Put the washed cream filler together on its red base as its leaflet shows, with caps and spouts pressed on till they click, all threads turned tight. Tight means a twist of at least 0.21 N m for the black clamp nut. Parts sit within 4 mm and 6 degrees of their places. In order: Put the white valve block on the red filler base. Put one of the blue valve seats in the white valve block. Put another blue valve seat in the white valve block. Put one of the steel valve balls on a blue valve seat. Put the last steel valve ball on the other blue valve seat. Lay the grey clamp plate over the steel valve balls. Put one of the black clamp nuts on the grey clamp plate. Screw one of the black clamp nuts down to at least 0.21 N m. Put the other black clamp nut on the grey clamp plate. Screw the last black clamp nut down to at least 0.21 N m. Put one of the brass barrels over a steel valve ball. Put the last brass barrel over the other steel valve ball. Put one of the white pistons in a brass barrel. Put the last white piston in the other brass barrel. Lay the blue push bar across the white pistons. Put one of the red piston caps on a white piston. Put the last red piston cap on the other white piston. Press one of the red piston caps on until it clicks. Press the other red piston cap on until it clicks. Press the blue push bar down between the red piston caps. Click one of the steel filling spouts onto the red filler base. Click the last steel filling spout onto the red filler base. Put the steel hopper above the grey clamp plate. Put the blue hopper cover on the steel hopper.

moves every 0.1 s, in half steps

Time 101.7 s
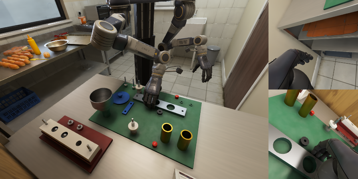C539 R523621369500600500453500412065t515507625i521587626m504587625r487587622l472589609e468534382 L610623432498600509475491596096t515512623i521394624m504394625r487393622l472396602e563596510

R518500492
R514498494
R508498498
hold
hold
Rt500503500i500497500m500496500r500496500l500498500
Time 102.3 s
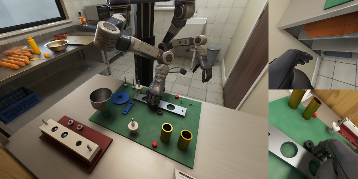C539 R527621367500600500453500412065t515507625i521587626m504587625r487587622l472589609e471535381 L610623432498600509475491596096t515512623i521394624m504394625r487393622l472396602e563596510

Rt500511500i500489500m500489500r500489500l500490500
Rt500511500m500489500
Rt500504500i500499500m500499500r500495500l500496499
Rt501510498i500497499m500499499l500500499
Rt501518497i500493499m500497499r500498500
Rt501519497i500492499
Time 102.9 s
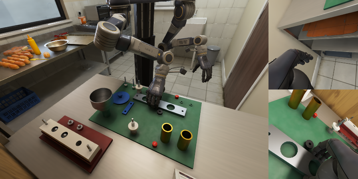C539 R527621367500600500453500412050t516515624i521580625m504580625r487579622l473579609e471535381 L610623432498600509475491596096t515512623i521394624m504394625r487393622l472396602e563596510

Rt501521497i499488499m501492499r500497499l500497500
Rl500496500
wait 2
R499486502t500521496i500489498
R499470502
R500442500e489462499
